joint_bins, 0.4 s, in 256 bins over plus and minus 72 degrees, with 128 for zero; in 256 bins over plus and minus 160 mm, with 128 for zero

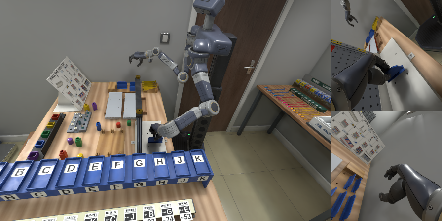R joints -68 36 72 111 -24 -55 -33, 560 -164 1047, 44 -24 -86, 90 13 42, 53, tips 15 13 124, 24 81 125, 6 81 125, -10 40 66, -22 39 59. L joints -69 -49 107 68 89 -99 -129, 269 518 884, 31 1 -95, -22 97 -6, 0, tips 15 -42 124, 24 -55 125, 8 -55 125, -9 -40 60, -19 -36 59. Torso joints 656. Base. Camera 221 1180 1610, 1 -79 -61, -99 -9 10

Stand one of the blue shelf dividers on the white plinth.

128 128 128 128 128 128 128 140 128 128 128 128 128 128 128 128 128 128 128 128 128 128 128 124 126 128 121 128 129 123 0 128 128 128 128 128 128 128 128 128 128 128 128 128 128 128 128 128 128 128
